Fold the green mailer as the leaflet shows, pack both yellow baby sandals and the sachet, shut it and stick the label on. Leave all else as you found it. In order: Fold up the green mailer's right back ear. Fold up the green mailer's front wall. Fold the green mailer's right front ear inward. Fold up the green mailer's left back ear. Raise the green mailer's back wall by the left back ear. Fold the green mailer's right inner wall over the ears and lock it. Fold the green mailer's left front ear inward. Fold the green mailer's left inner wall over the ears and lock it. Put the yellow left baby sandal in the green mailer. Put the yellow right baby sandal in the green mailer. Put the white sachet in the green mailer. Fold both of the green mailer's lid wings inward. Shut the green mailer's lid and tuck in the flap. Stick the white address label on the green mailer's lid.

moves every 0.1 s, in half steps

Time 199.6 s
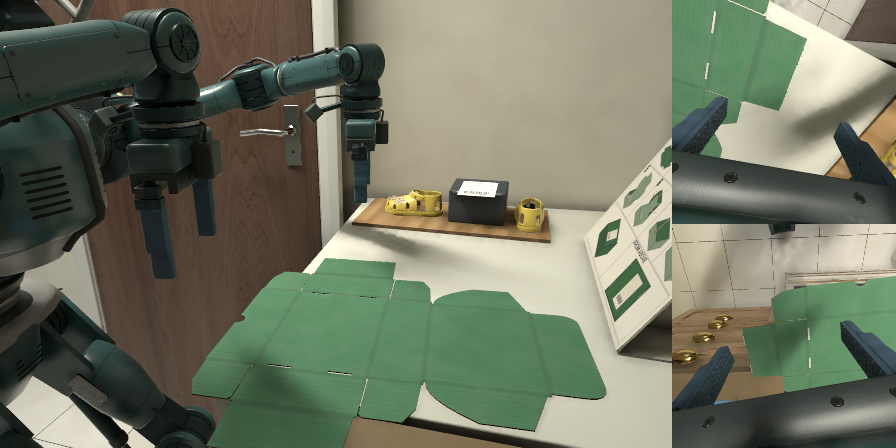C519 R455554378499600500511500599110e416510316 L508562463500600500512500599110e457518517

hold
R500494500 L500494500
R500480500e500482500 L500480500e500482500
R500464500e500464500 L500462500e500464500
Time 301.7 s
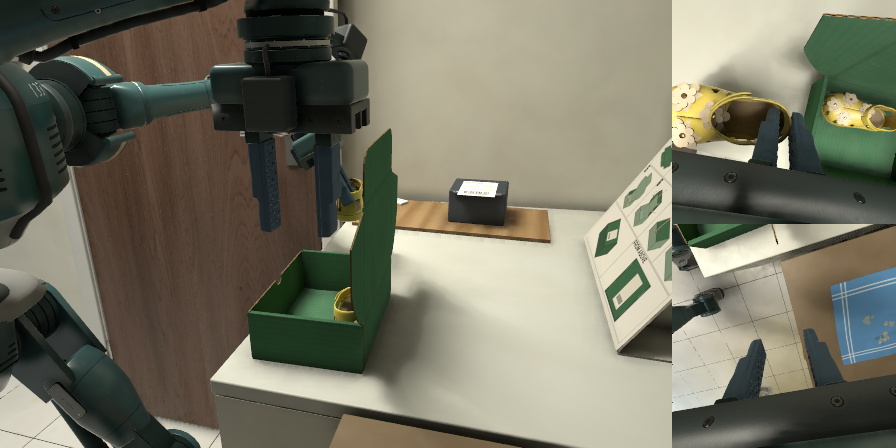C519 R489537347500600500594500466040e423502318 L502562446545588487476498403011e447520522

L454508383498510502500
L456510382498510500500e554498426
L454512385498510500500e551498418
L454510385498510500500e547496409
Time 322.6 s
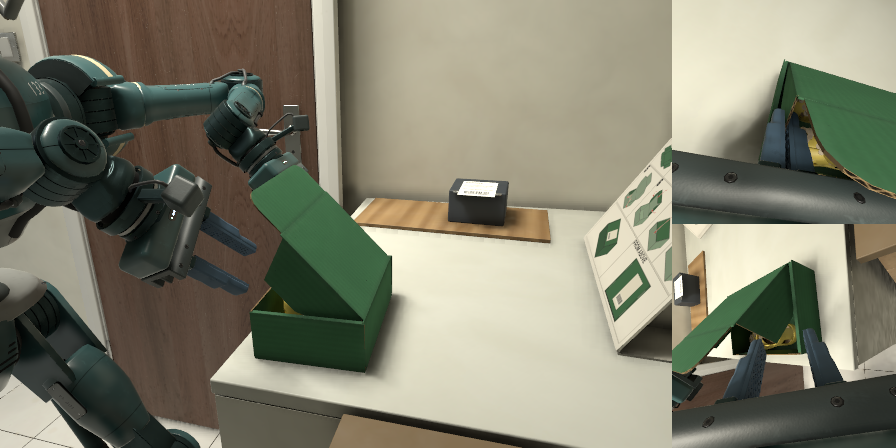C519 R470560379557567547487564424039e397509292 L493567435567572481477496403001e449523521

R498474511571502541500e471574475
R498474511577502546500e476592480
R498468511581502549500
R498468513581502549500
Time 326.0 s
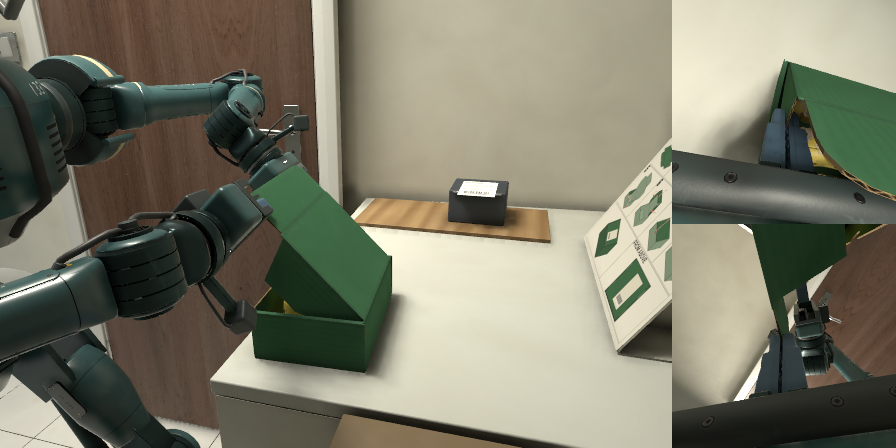C519 R474547395531507595431570518001e399544296 L493567435567572481477496403001e449523521

hold
hold
hold
L490488502
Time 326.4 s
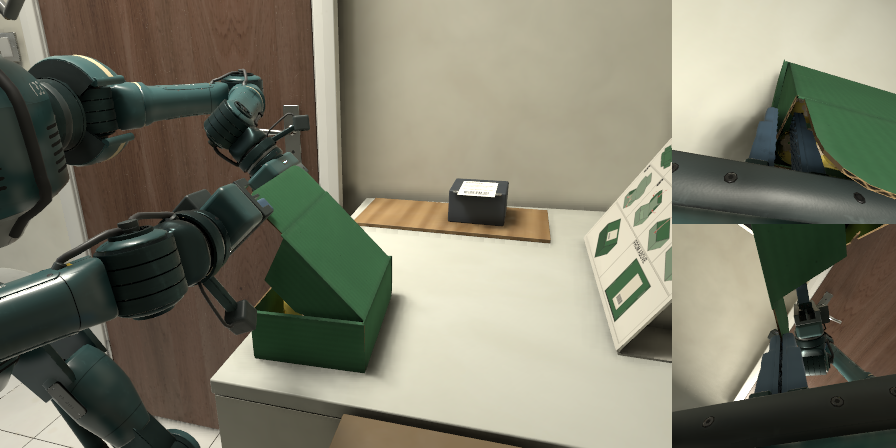C519 R474547395531507595431570518001e399544296 L493567435567572481477496403014e449523521

L475468507500498498500
L476464523490506502516
L493480546475524507500
R498502502498500492500 L507494564469538510540
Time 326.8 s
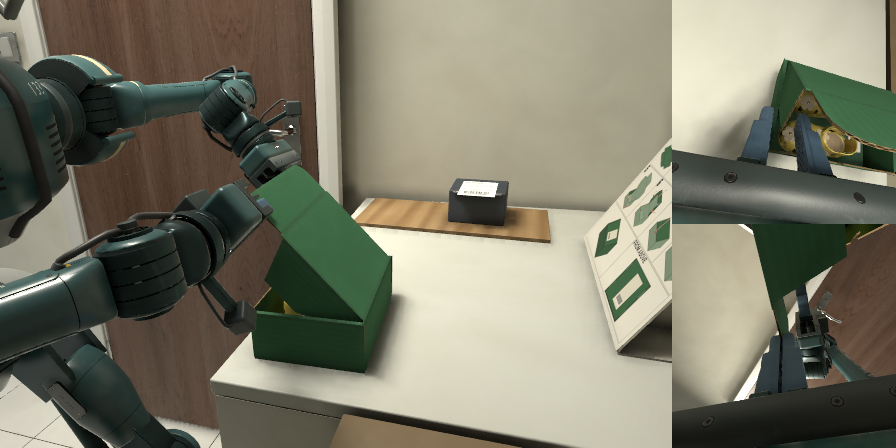C519 R474547395531507595431570518001e399544295 L489562440563572471470488405028e440522530

R493510504492500471500 L509492564482546510540
R488518502488500451500 L507486554495550507540
R486524501485500438500 L503482536511546502540
R488526502484500432500 L497482523522540498535
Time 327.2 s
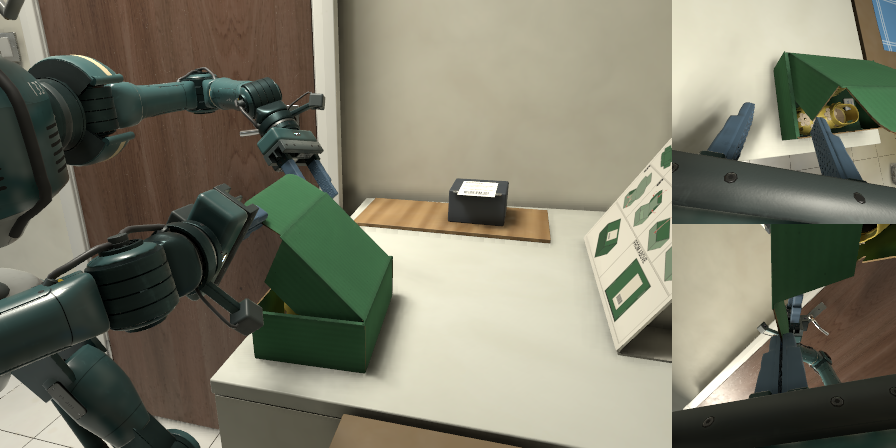C519 R472550396533505594454588512001e396550296 L491560451547573449443481420064e422522541

R490528502482500430500 L492482512534538495500
R490528502482500432500 L492482510542540496500
R492532502482500430500 L492480510546542495500
R494534501482500430500 L492478512547542492500e536476478
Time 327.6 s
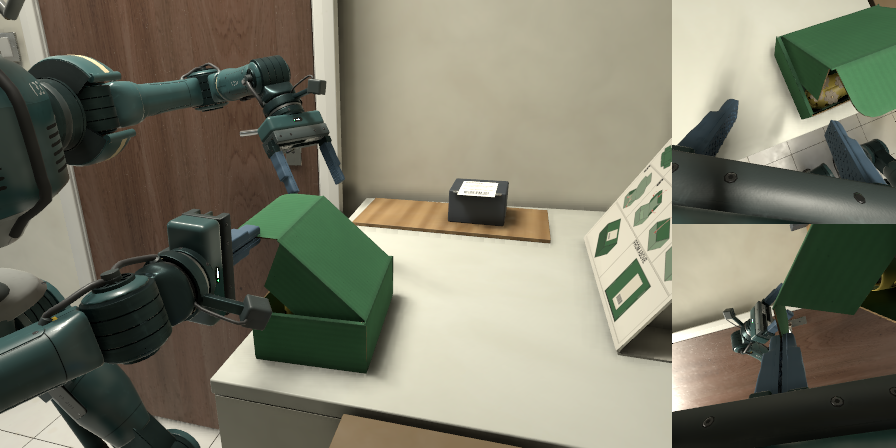C519 R470555396534500594502600499001e391561299 L489556454536584459422503438090e427520538

R496534501482500430500 L493478514547542492500
R498534500484500430500 L494476511545540493500
R502534500484500432500 L495486507530526496500
R506532499482500430500 L499494504514510497500
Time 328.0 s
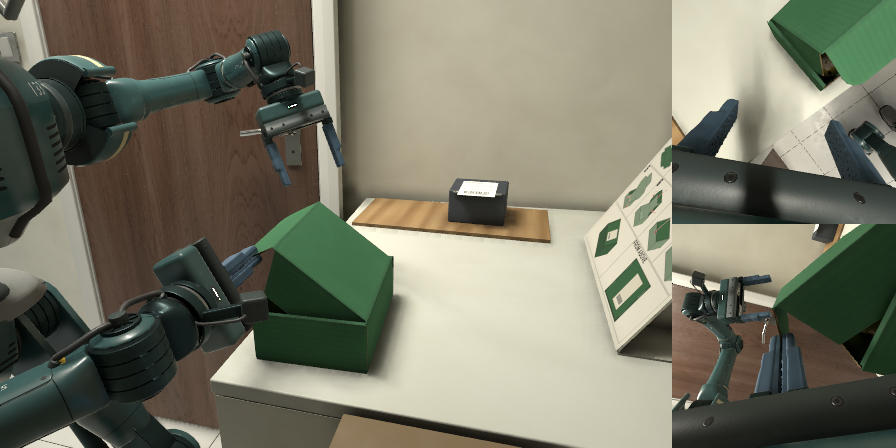C519 R470562396533496594549586487001e387572306 L488551456533591476409523465090e434516534

R508530498482500430500
R506528501483500438500
R498510502498502490500
R487488505515502552500
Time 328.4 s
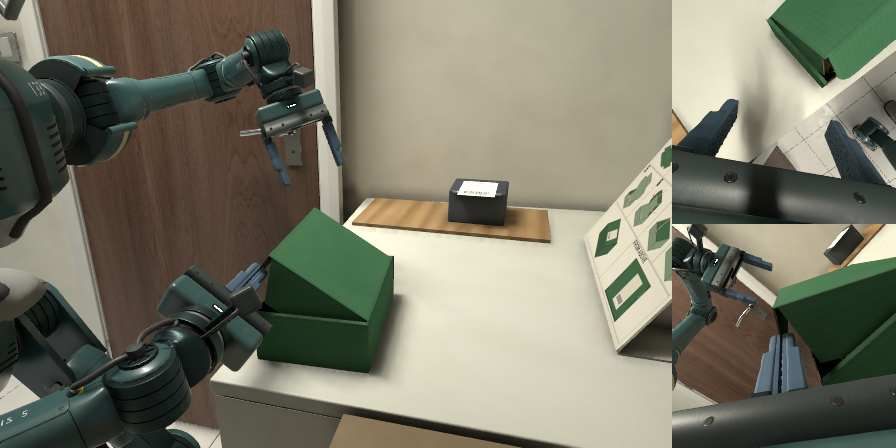C519 R471567396531494595575563480001e386578312 L488551456533592477409524465090e434515534

R481474506524500587500
R478474504524500589500
R486484503517500562500
R494494501
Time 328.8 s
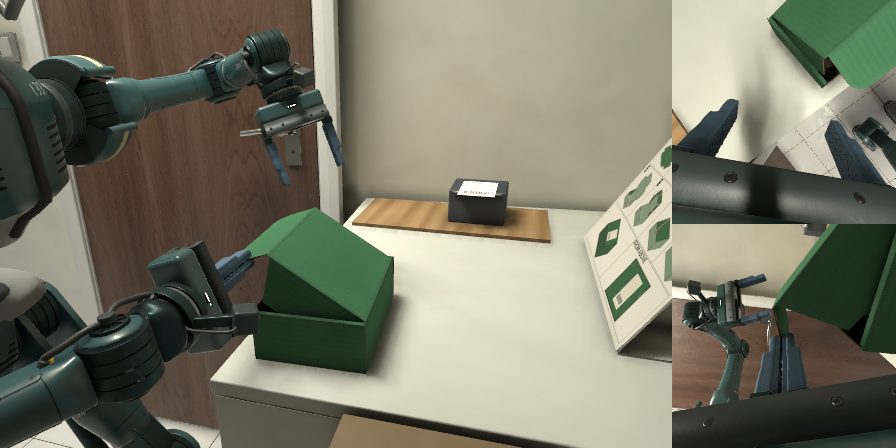C519 R467563397534498594529595492001e386570303 L488551456533592477409524465090e434515534

hold
hold
R500500500500498500515
hold
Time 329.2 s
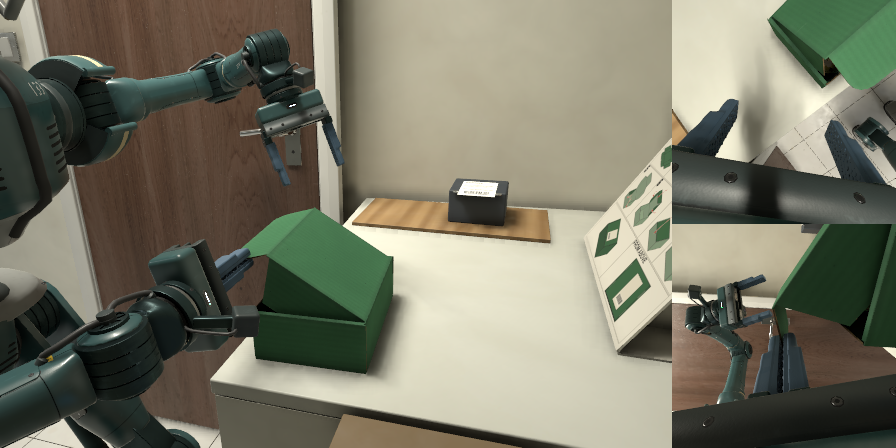C519 R467563397534498594527596492006e386569303 L488551456533592477409524465090e434516534

hold
hold
R494500483 L495500485502506502510
R483502448 L485502454511516504500
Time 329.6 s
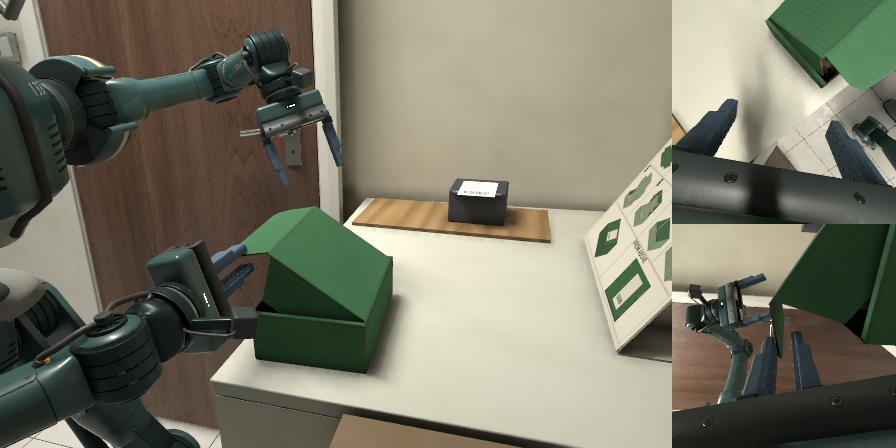C519 R466563395533498594527596493015e386569303 L487551454531592477408523468096e435515533

R497506423491500508500 L476504429517526505500
R543512420476500523500 L472506420519530504500
R588514429460500535500 L474506422517532505500
R611516433451500542500 L474506422518532507500
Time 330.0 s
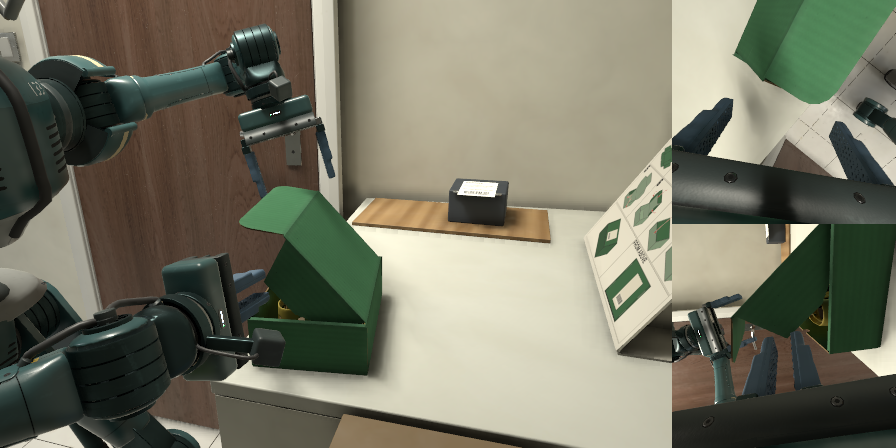C519 R476565379532522592510596474015e389558296 L481552438524596484403523492100e447511521

R613516443451500542484 L474506422518530507500e556474421
R607518462453500540500 L472506422517530505500e549472419
R596522499455502531500 L474504424517530505500
R582526541461502520500 L472504424517530505500
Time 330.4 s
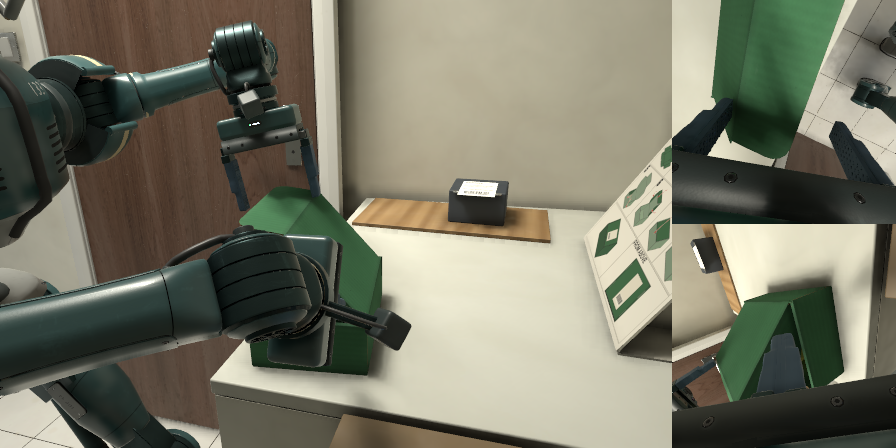C519 R498569374521557579486582445000e412542305 L475554422518598492403519516100e458506504

R574528573466500513500 L477504437515526503500
R569530590467500509500 L487502466
R566528593469500506500
R555528583473500506500
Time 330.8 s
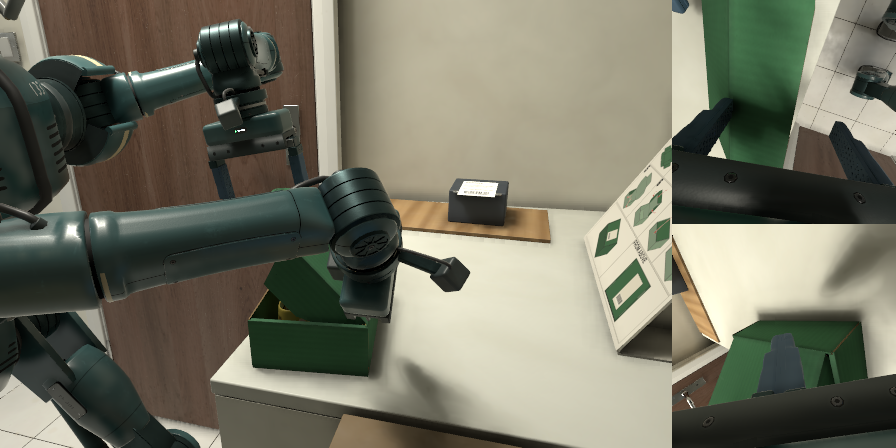C519 R512575390517575564481567428000e430534327 L473554416517599496405517525100e462505493

R550526574476500505500
R528532558482500504500
R500546543488500500500
R488544521
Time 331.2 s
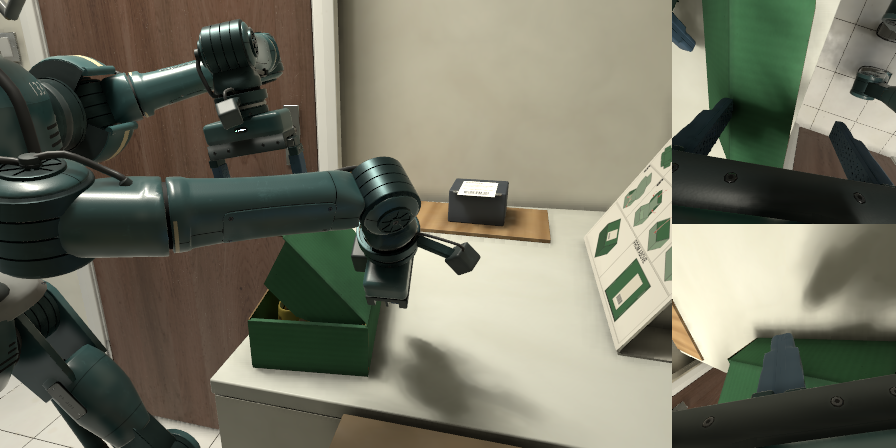C519 R516582400515582555479557421000e437532348 L473554416517598496405517525100e462505493

hold
R499504504500500500500
hold
hold
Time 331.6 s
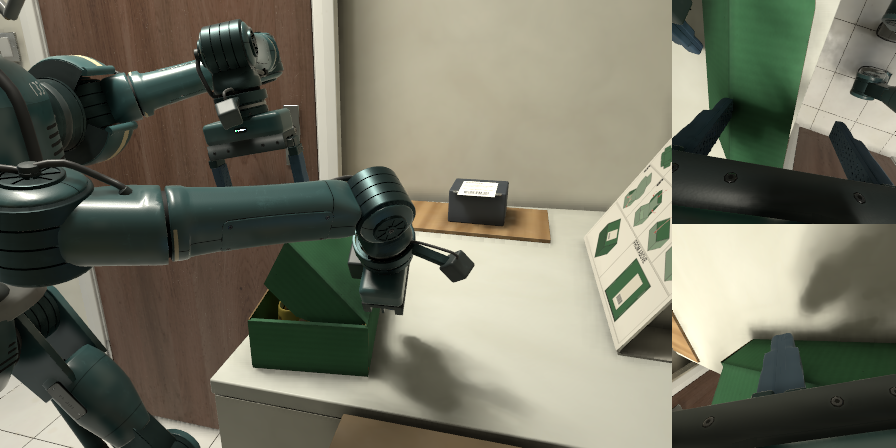C519 R516584401515582555479557421000e436533347 L473554416517598496405517525100e462505494

L504500497501500504500
L514502487504496520500
L524506479508492537500
L529508474510488549500
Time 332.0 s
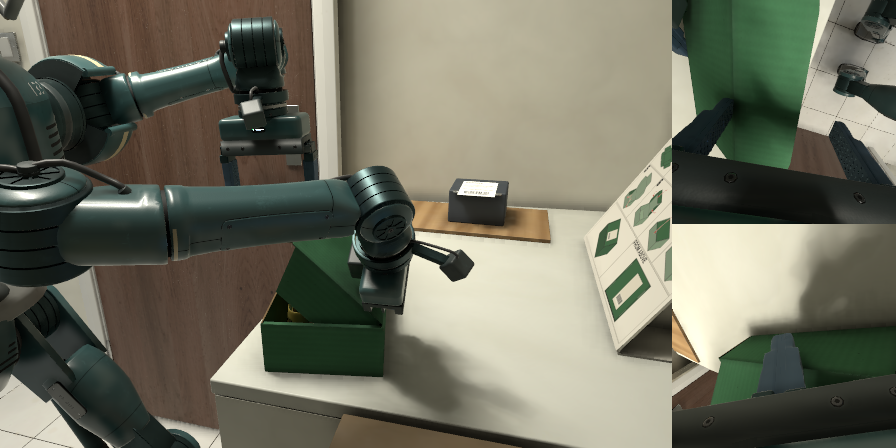C519 R516584401515582555479557421000e436533347 L476554413499600499402499522100e463506489

R498502500 L531510473510488549500
R492500502500496500500 L525514481508492541500
R484500503500490500500 L518520490506498529500
R480500504500488500500 L512532498500500502500
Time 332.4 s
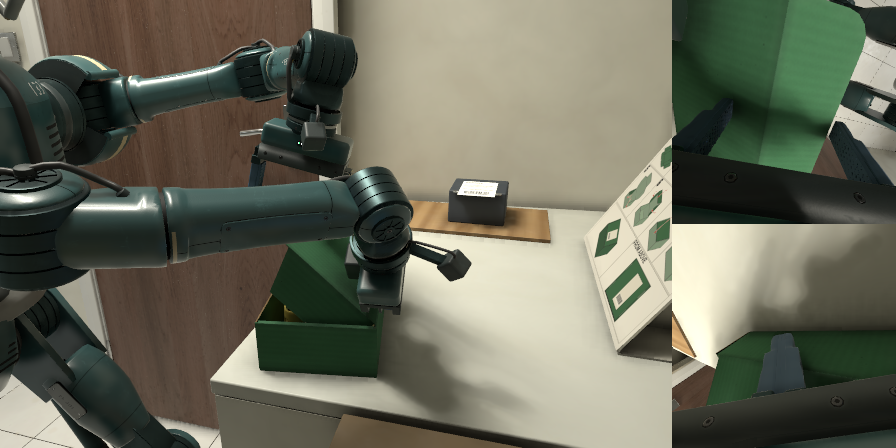C519 R514584401512582556482557420000e436533346 L481558409473596505405473516100e466510477

R483500506500488500500 L506540501497500474500
R486500503 L506546501494500458500
R493502504500496502500 L510552500494500458500
L518554498495498464500
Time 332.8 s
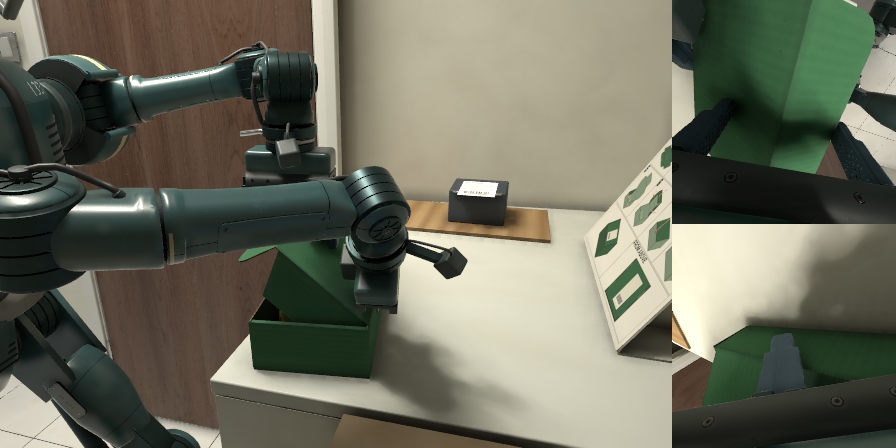C519 R512584401511582556486557419000e436534345 L482565409501600500402501518100e466511482

L524554497496498472500
L530552498498498482500
R498500502 L530548498498500492500e503512493
L522538498499500496500e502510498
